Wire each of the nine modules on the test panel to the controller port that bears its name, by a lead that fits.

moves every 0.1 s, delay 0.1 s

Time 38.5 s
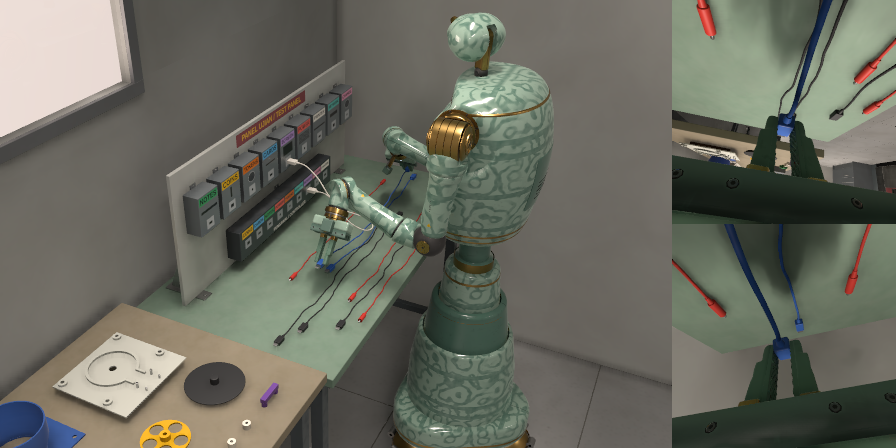C530 R565795844529577557411500545015e615774790 L489797691471577443589500455015e565774687

hold
hold
hold
R500500500
hold
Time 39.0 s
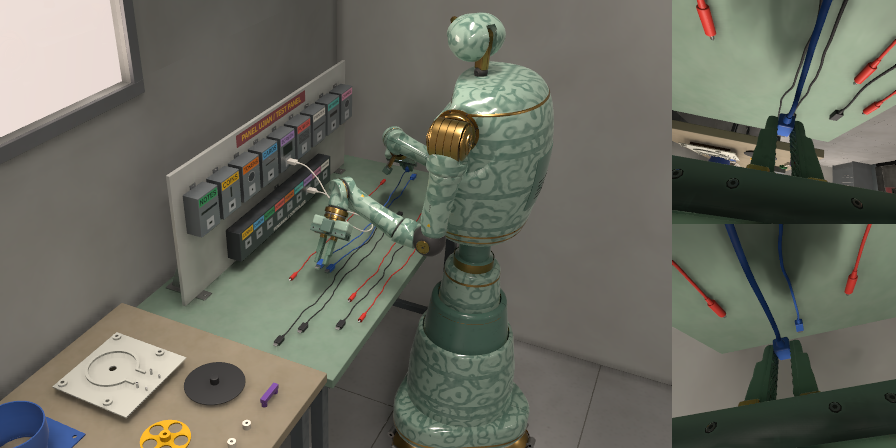C530 R565796844529577557411499545015e615774790 L489797691471577443589500455015e565774687

hold
hold
hold
R497497500500497500500 L502500505500502500500
R494494501500493500500 L505500511500505500500
R490491501500490500500 L509499519500508500500
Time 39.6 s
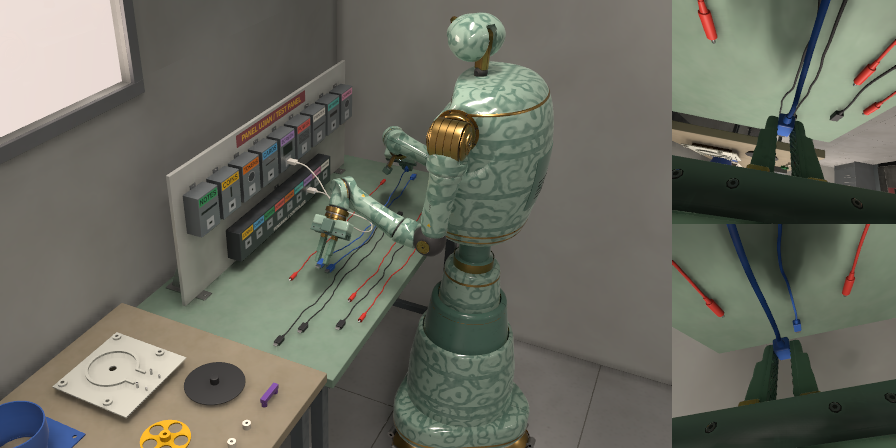C530 R563794844526577559409500541015e616774791 L490797693469577444588500452015e566774687

R486488501500487500500 L512499526500511500500
R484486502500484500500 L514499533500514500500
R483485502500483500500 L516499538500516500500e507501498
R482484502500482500500 L518499542500517500500e505501498
R481484501500482500500 L519499543500518500500e505500500
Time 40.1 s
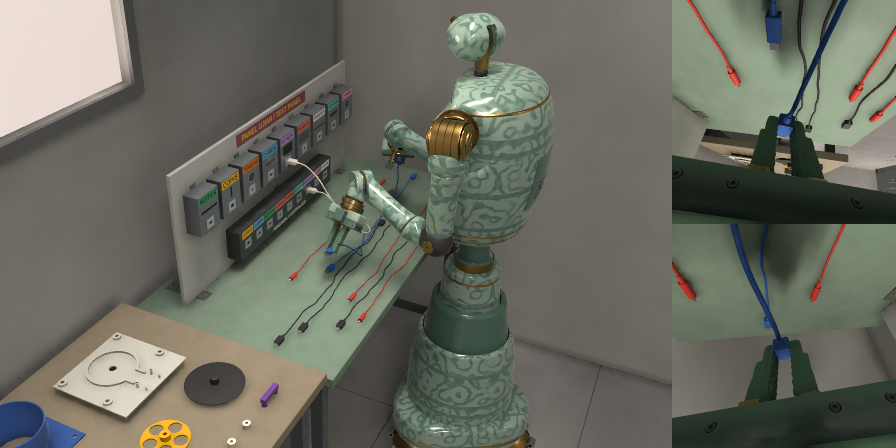C530 R556788845510576564401500516015e616774796 L497796710456576452574500433015e570774687

R482485501500483500500 L519499543500518500500e503500501
R482484501500483500500e499497522 L519499543500518499500e501500503
R482484501500482500500 L519500544501519499500e499500504
R482485501500482500500 L519500545501519500500e498500505
R482485500500483500500 L519499544500518500500e496499507
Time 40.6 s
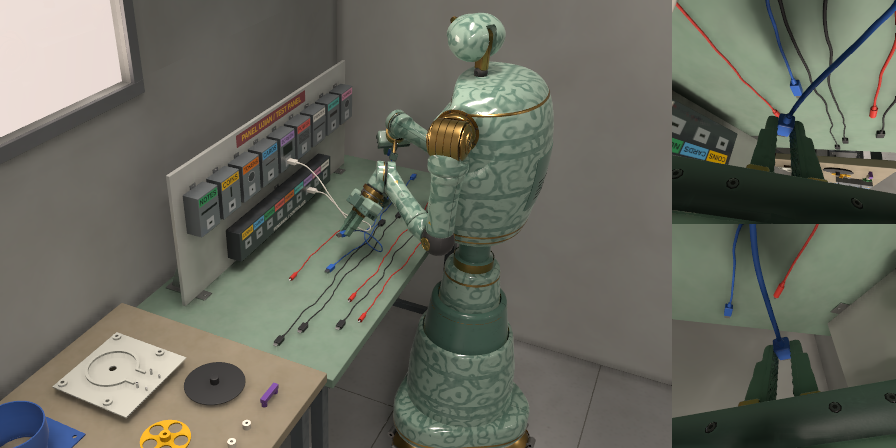C530 R544778845486576563402500478015e615772810 L509796736442576472543500410015e571774689

R482484500500483500500 L519499544500518500500e494499509
R482484500499482500500 L517500545500518500500e490498511
R482484500499482500500 L513500546501518499500e486498514
R482485501500483500500 L504501547501519499500e479496516
R481485501500483500500 L494502547500519500500e471494516
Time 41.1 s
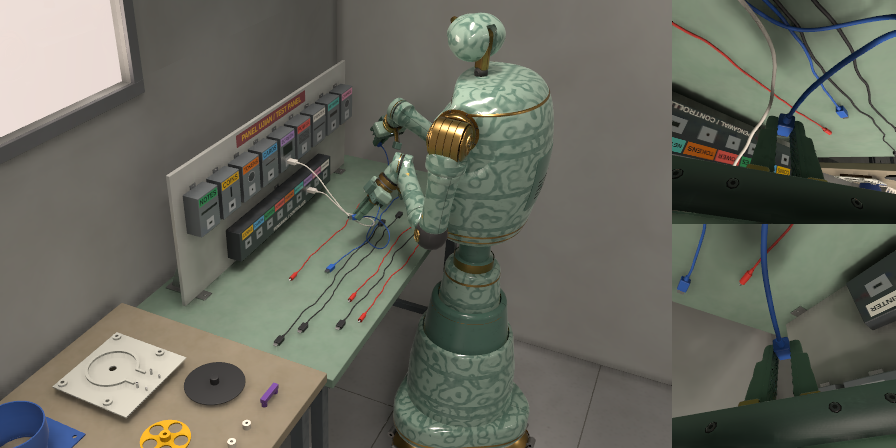C530 R535770845468576556413500450015e613769818 L516796759436577491513500401015e567774695

R481485500500482500500 L481503543500518500500e462491514
R481486500500482500500 L471503537501518499500e456488509
R480487501500483501500 L464504531501519499500e452485502
R480488501499483501500 L461504526501519500500e452483499
R480489502499482500500 L460504523501518500500e455481498
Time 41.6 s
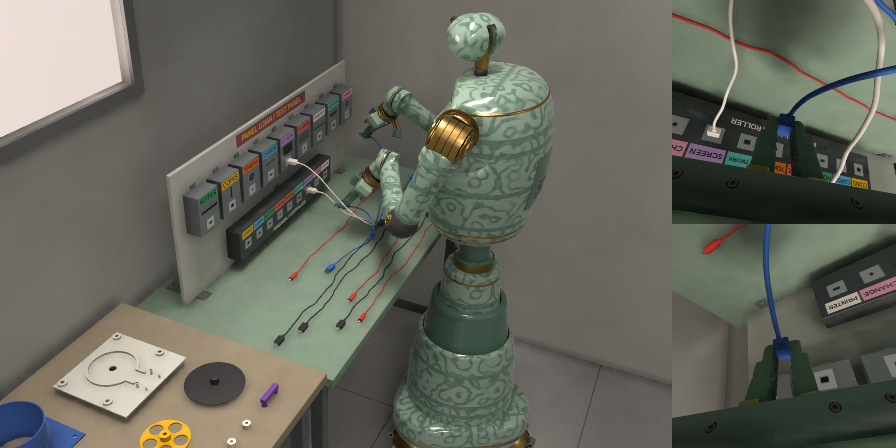C530 R523762846450576541437500422015e610762833 L501799781437576515475499403015e542766701

R480490503500483500500 L462503521501516499500e460480499
R478491505500487500500 L465502518501513499500
R476493506500491500500 L468502515501509500500
R477496508500495500500 L472501513500505500500
R480499509 L476501511
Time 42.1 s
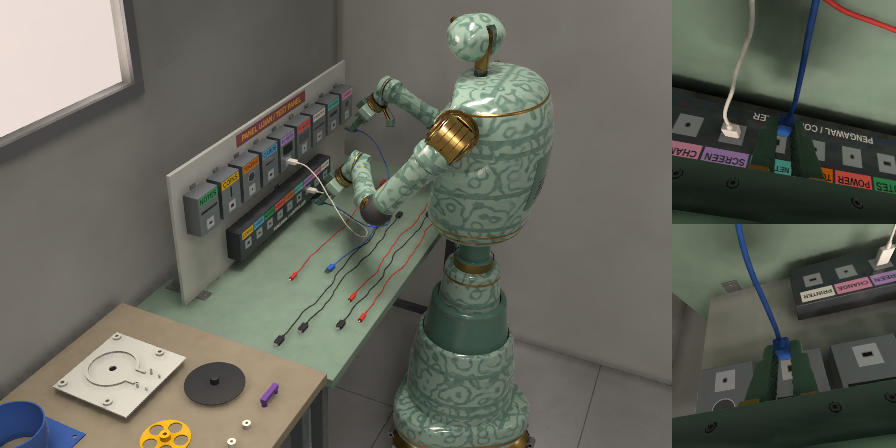C530 R512759848443577530455501411015e605756840 L485801790442577528456500410015e528758703

R485500508500500501500 L482500508
R490501505 L488500505
L494499502
R499500500
hold
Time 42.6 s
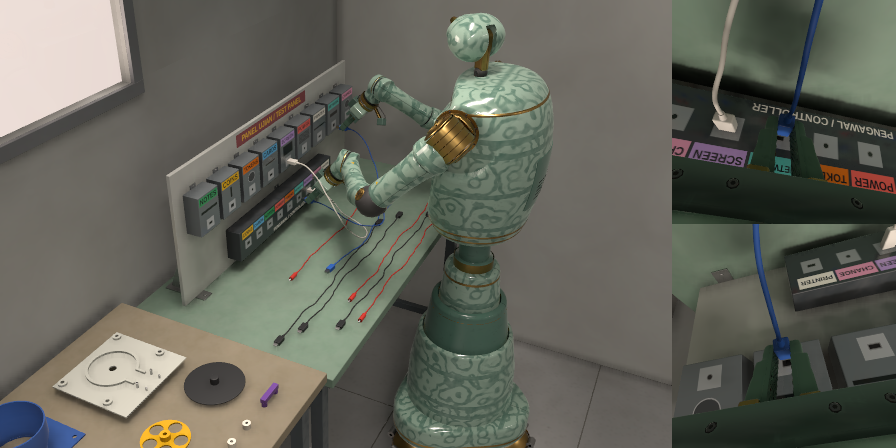C530 R506759851442576529455500410015e600754840 L478801794443577528456500410015e525754708

hold
hold
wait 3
R498497502 L497500501501500500500
R495496505 L494500503501501500500
R494497504500499500500 L494499503
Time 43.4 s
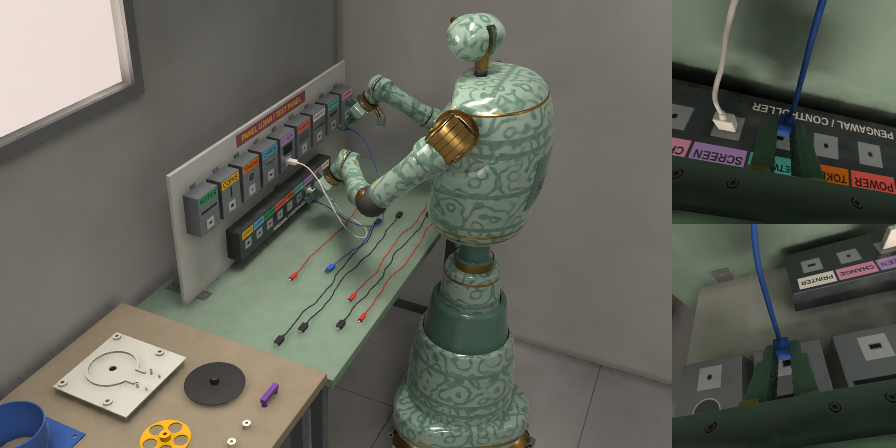C530 R505758852442576529455500411015e599753840 L477801794443577529456500410015e524754708

R496498502 L495499502
R497499502 L496499502
R496500502 L496499502
R497500501
hold
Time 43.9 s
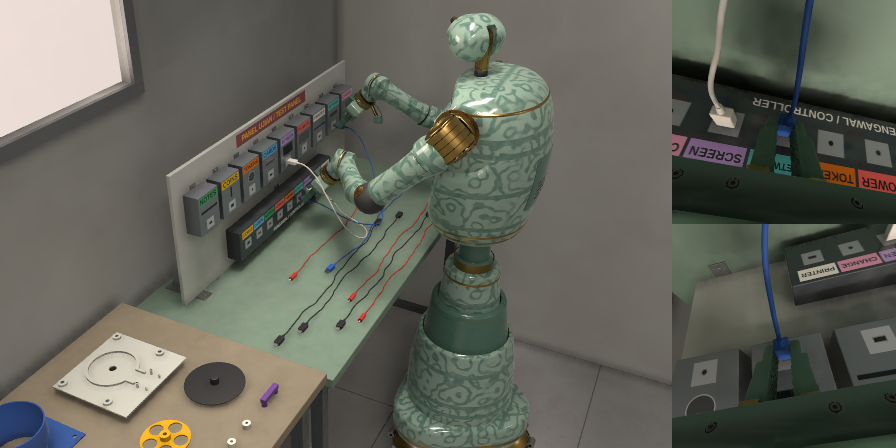C530 R503758853442576529456500410015e598752841 L474801795443577529455501411015e524752709

hold
R494500503 L494500503
R490500505 L490499505
R489500506 L488499505
R489500506 L487500506
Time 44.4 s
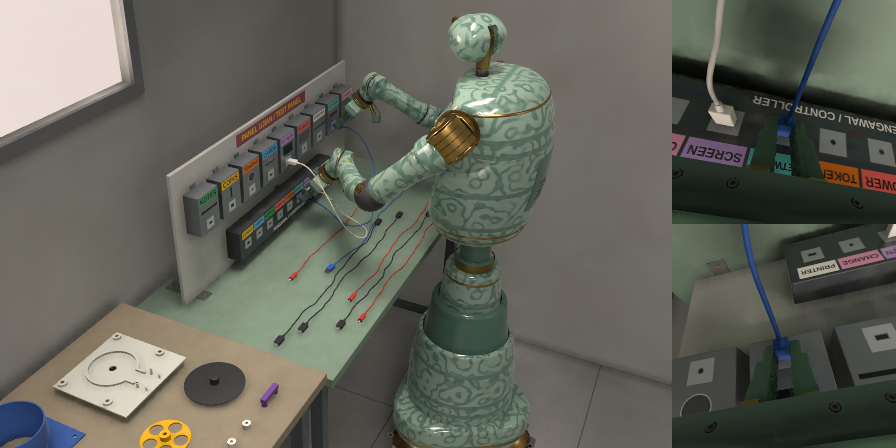C530 R501758854443577528456501410015e596751841 L473801796444578529455501411015e523751711

R489500506
Le496495501
hold
hold
hold
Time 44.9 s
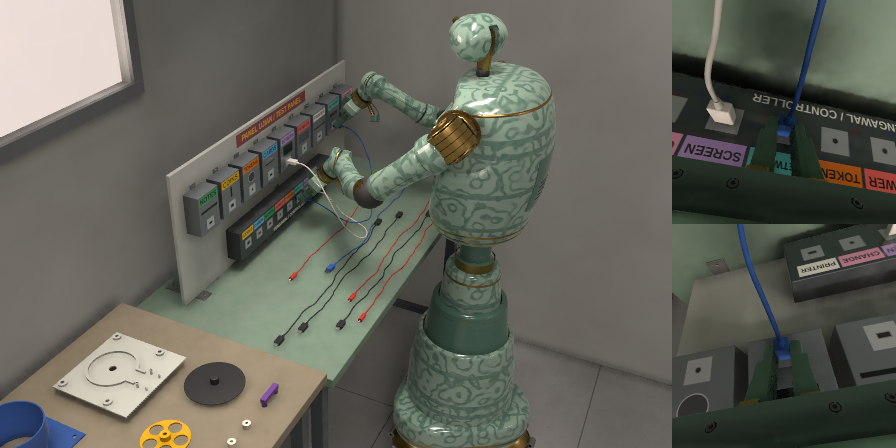C530 R500758854443577528456500410015e595751841 L472801796444578529455500411015e522750712

hold
R493500504 L492500503
R497500502 L496500501
R501500500 L501500499
R502500499
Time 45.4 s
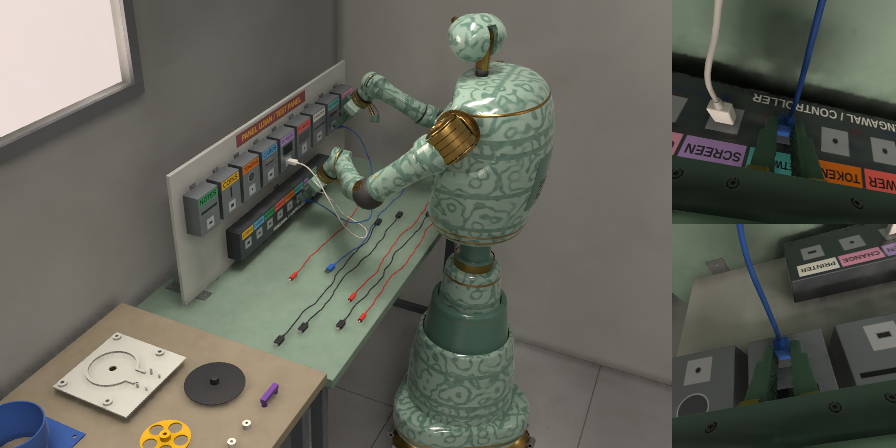C530 R500758854442577528456500410015e596751841 L472801796443577529455501411015e522751711

L501500498
hold
hold
L501499500500500500500 B500500500
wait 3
R502499499500500500511 L500499499500500500511
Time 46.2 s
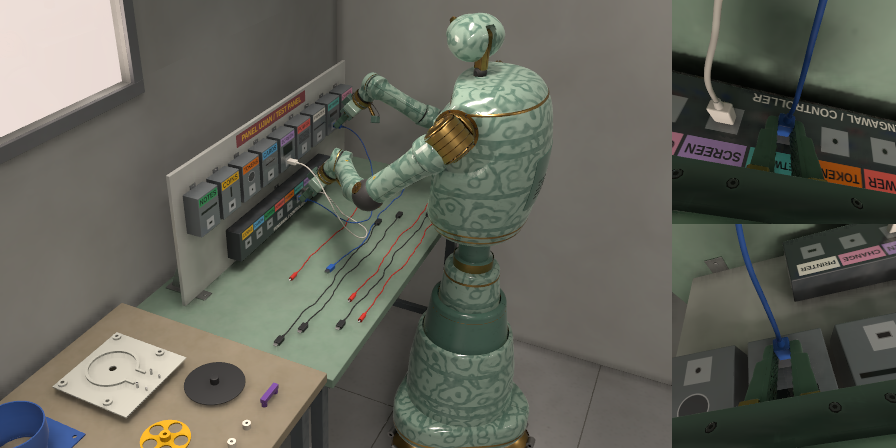C530 R500758854442576529456500410015e596752841 L472801796443577529455501411015e522751711

hold
R501499499
L501500500
R501498499 L502498499
R505494498 L507494496
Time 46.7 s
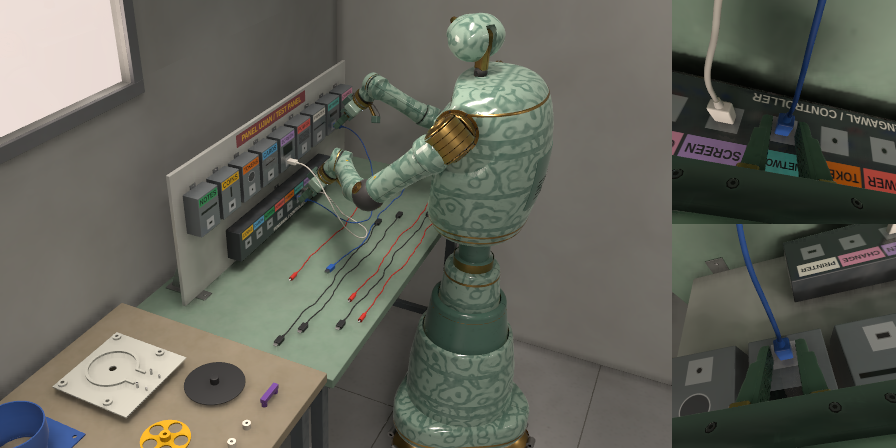C530 R501758854442576529456500410026e596752841 L472801796443577529455501411026e522751711

R510490495 L514490493
R516487492 L522487489
R521488490500501500500 L531488484
R527492488500504500500 L538491481e513517478
R530496487500507500495 L543494479500500501495e517518478
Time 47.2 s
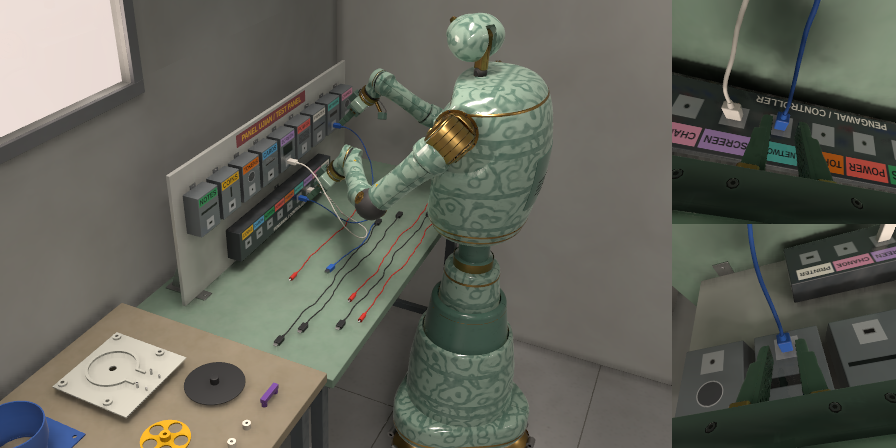C530 R509753850442576530455500411026e601754841 L484795790443577530455501411026e527758701

R530500488500511500500 L546497478e521519479
R530503491500515499500 L546499477500498500500e525519481
R530504494500516499500 L543499476500495500500e530519486
R530504495500516500500 L538499474499490500500e535518490
R531504496500515500500 L533500470499486500500
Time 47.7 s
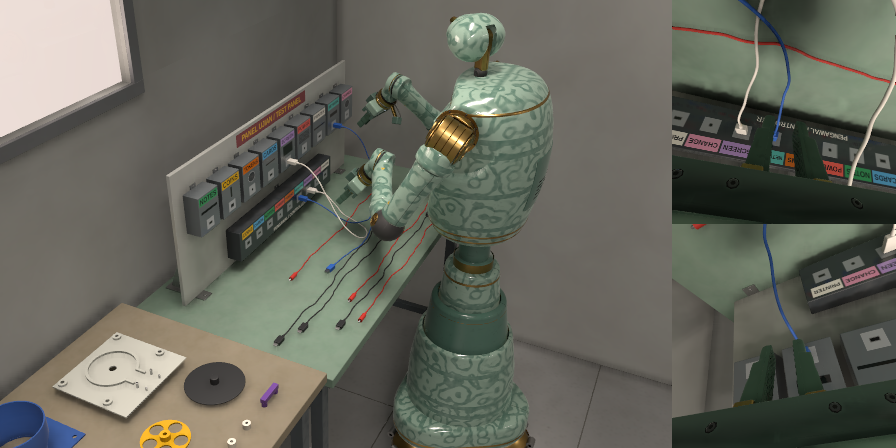C530 R525754845450576542435500424021e606762832 L508794777441576527459501409021e541768692

R531506498500515499500 L526501466500483500500
R530509499500516499500 L517501461500481500500
R528513500500516499500 L507501457500481500500e530508484
R526518503500516499500 L498502455499482500500e522505482
R522521504501516500500 L490503456499482500500e517502483
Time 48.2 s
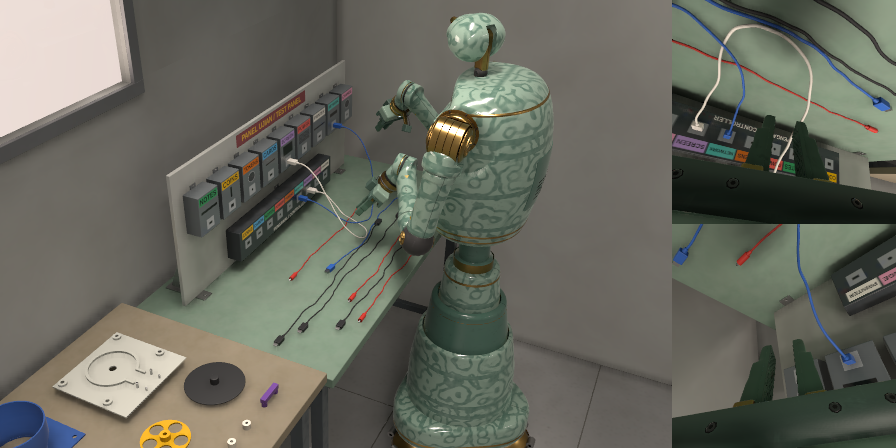C530 R541759845464576554416500445021e613769820 L517794757436577508490501401021e559774683

R519524505501515500500 L485503458499481500500e514501486
R517525506500515500500 L482502458500481500500e512501488
R515526507500515500500 L482502459500482500500e510501489
R512526507500515499500 L482502459499482500500e509500491
R511527507500515499500 L482502459499482500500e508499493
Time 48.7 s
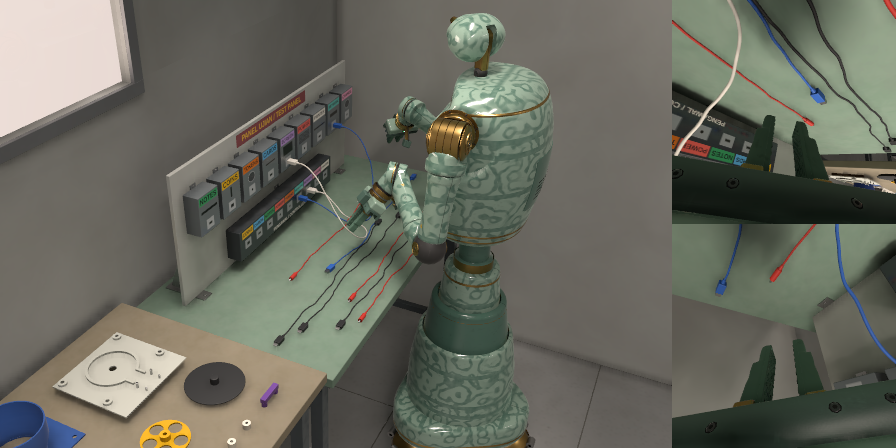C530 R551773848482576562404500472021e622770819 L509795734438577485524501403021e565774676

R508527507500515500500 L483503460500482500500e507500494
R506528508500515500500 L482503460500482500500e504500496
R502527509500515500500 L479503462499482500500e501500500
R499526510500515500500 L476505466499482500500e495500504
R496525511500515500500 L472507472500482500500e488500509
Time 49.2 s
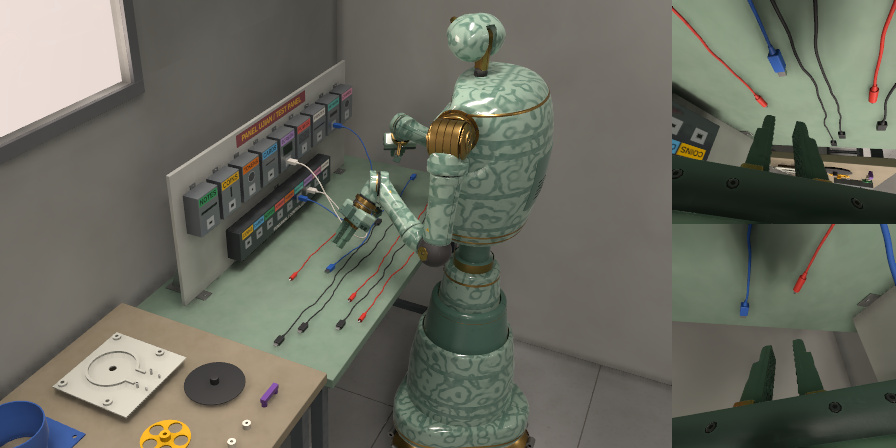C530 R554788853501576565400500501021e621771816 L498797712447577465555500417021e566774674

R493524512500515501500 L467510480500482500500e481500517
R490523511500514501500 L465512489500482500500e475498524
R488520510500513500500 L466512499500483500500e471496529
R488516510500513500500 L469511506500485501500e470493530
R489513509500511501500 L473510510500487501500e472491529
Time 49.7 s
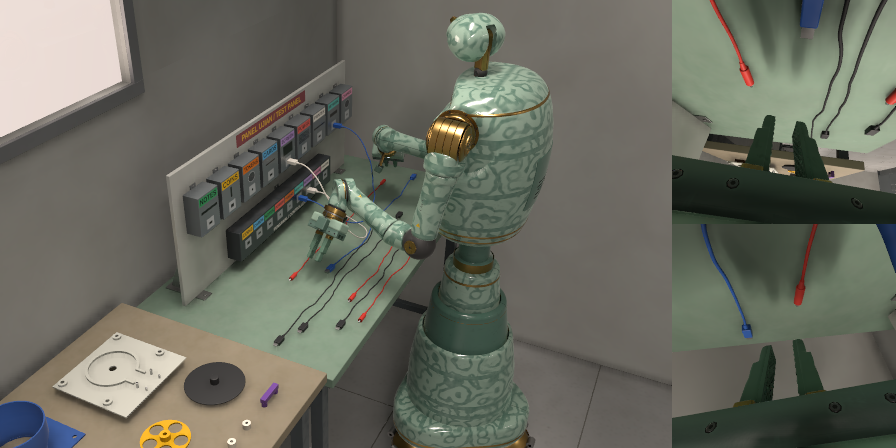C530 R549800859517576563403500526021e611770816 L482803705460577450578500437021e556773684

R490511507500509501500 L478509511500489500500e475490526
R492509505500507500500 L482507510500491500500e478490521
R493506504500506500500 L486505508500493501500
R495504503500504501500 L490503505500495501500
R497503502499502501500 L495502504501497500500
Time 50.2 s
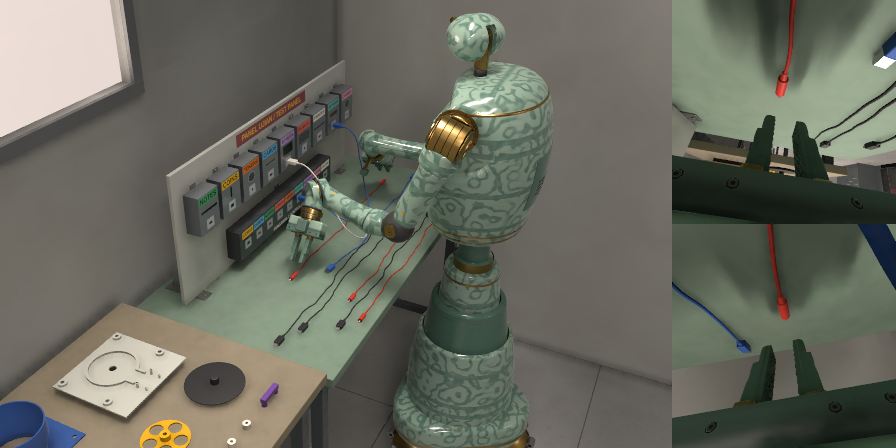C530 R544806862528576559409500542021e600767816 L470808709471577442589500455021e543768697

R499501501500501500500 L498500502
hold
R500500499500500500500
hold
R501502500 L500502499
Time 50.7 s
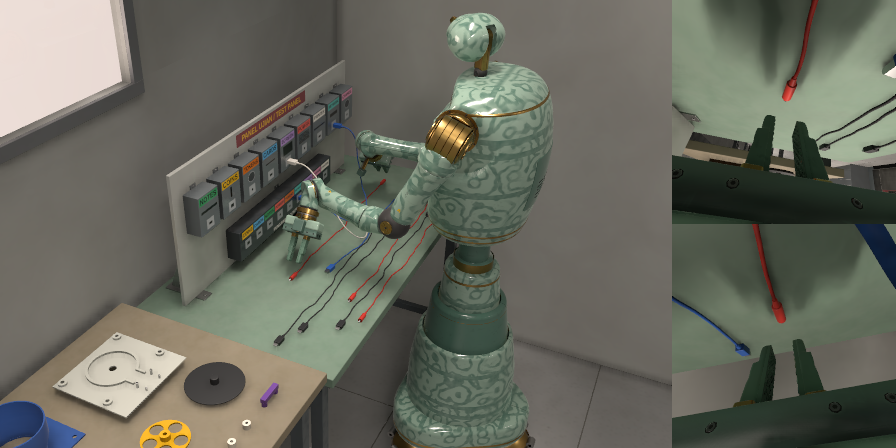C530 R543807863529576558410500544021e599767816 L468808710473577442591500458021e541767699

R501508502 L499508498
R502514503 L498514496499501500500
R502518504 L498517496499502501500
R501519503 L499518497
R501517501499501501500 L500516499
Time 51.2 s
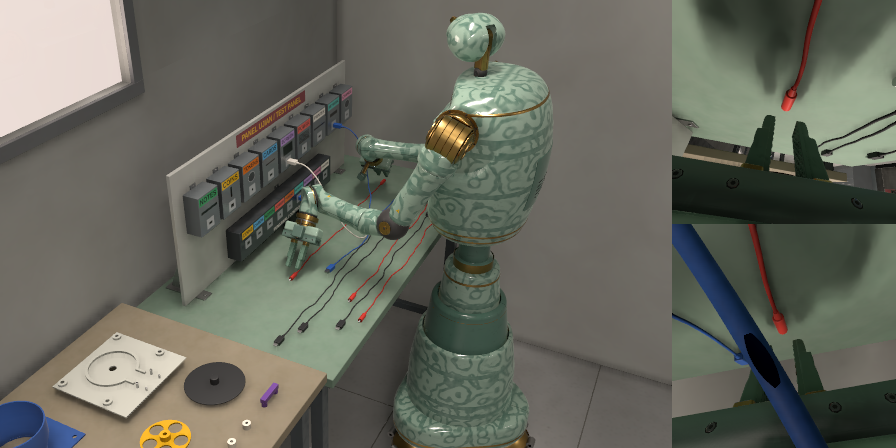C530 R544814864529576558410500545021e599766818 L467815709471576442590500456021e540767696

R500513500 L500513500
R500509500e500498505 L500509500
R500505500 L500506500
R501502500
hold
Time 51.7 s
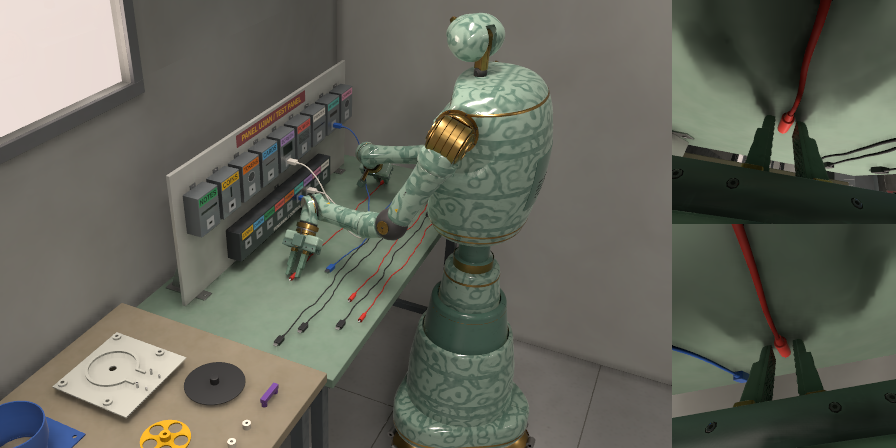C530 R544819864529577557411500545021e598765820 L467820709471576442590500456021e539766696

hold
R500500500500500500479 L501500500500500500479
hold
hold
hold
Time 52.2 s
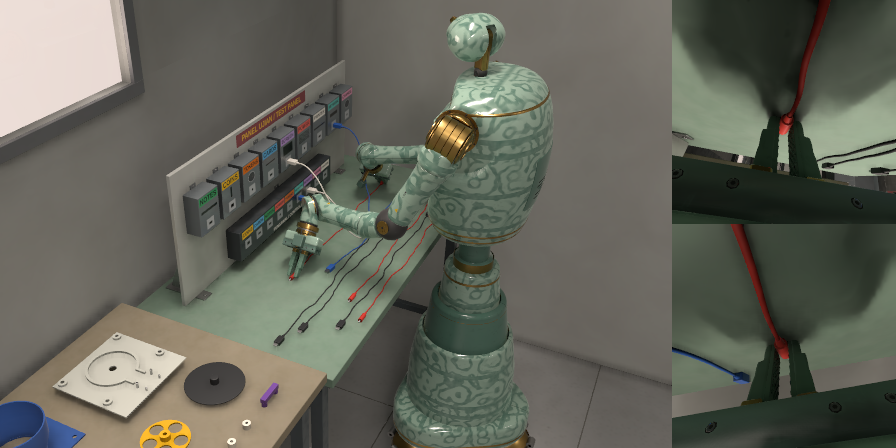C530 R544819865529577557411500545011e598765820 L467820709471576442590500456012e539766696

R500497499 L500497500
R500490499 L500490500
R500480499 L501481500e502501498
R500470499 L502471501
R502465497 L503466500
R507467494 L508467497
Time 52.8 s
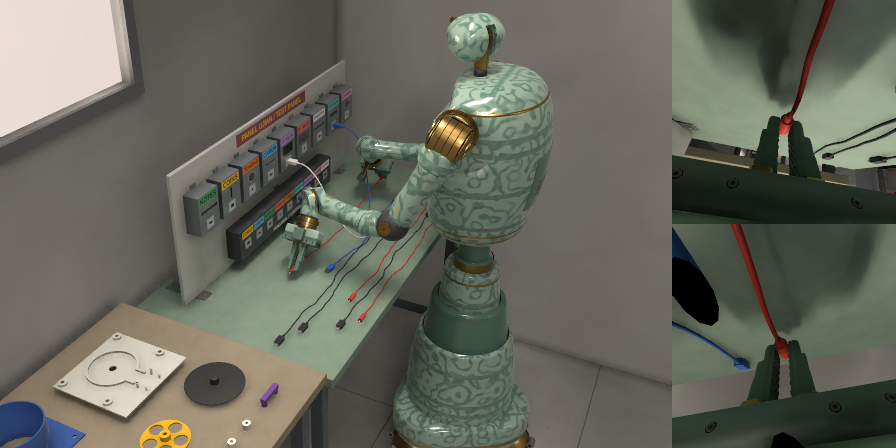C530 R543811864528577557411500545011e599766818 L468813709471576442590501456012e540767696

R516473490501500499500 L516472492
R528481485e520513472 L528480487
R538487481e527515465 L537487482
R542490479 L540490479e537511487
R539492480e529508470 L537492480e534508487
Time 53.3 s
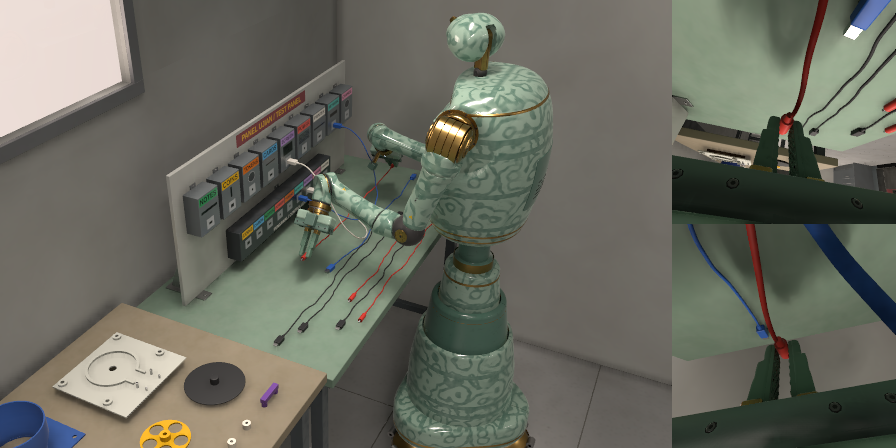C530 R557798857528577557411499545011e611773803 L481799703471577443589501455012e557773694

R530494485500500499500e522505474 L529494485e527505490
R520496490 L519497490
R509498495 L509499496
hold
hold
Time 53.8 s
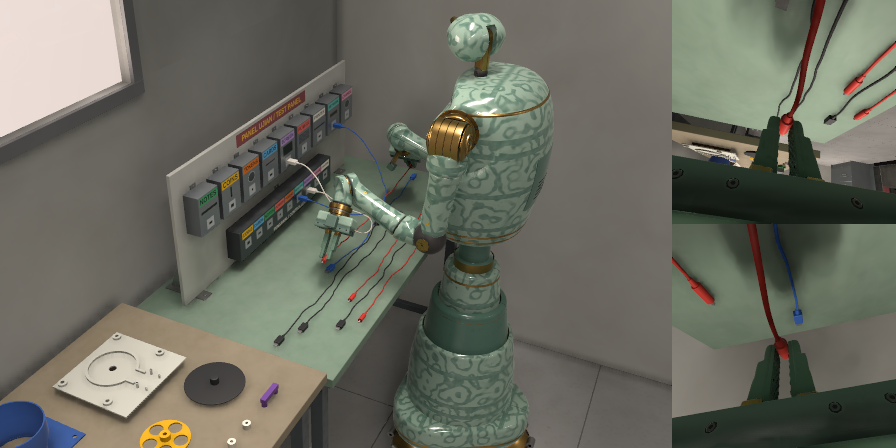C530 R569795851529577557411500545011e618774795 L492797697471576442590500456012e566774690

hold
R500500500
B500498500
B500490500
B500478500
L502498502500500500500 B500467500
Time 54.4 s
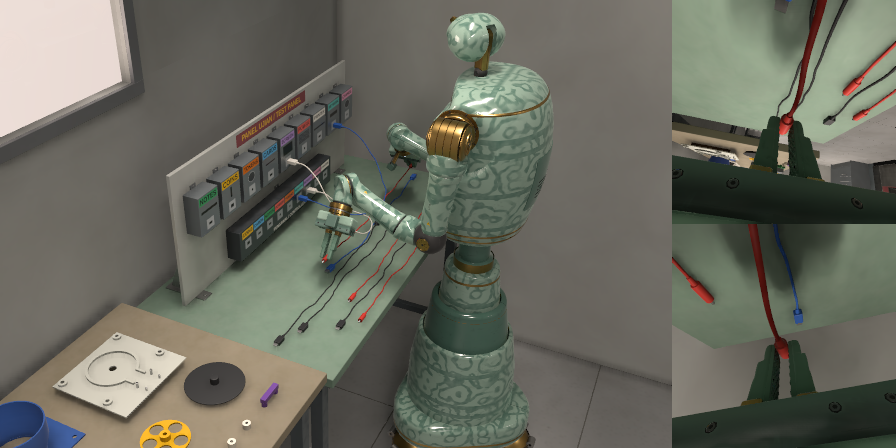C530 R569795852529577557411500545011e619774796 L493797698471576442590500456012e566774692

L502498503 B499461500
B499460500
B500466500
B500475501
B500487501
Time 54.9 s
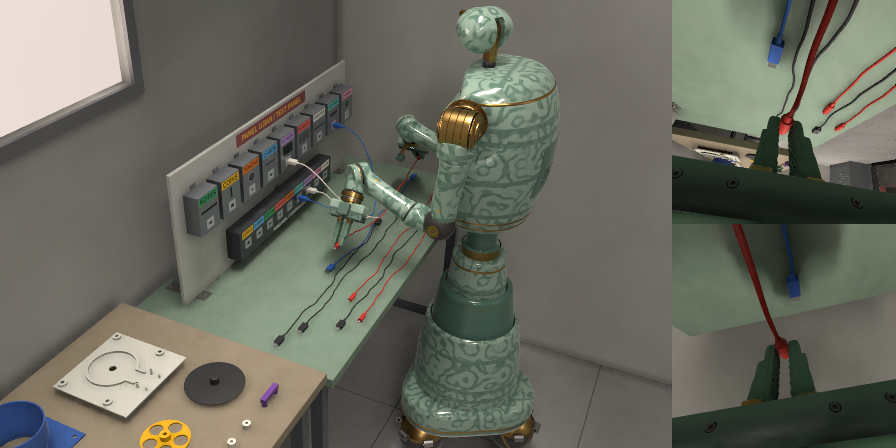C530 R579796872529577557411500545011e629774816 L502796718471576442590500456012e576774712

hold
hold
hold
hold
hold
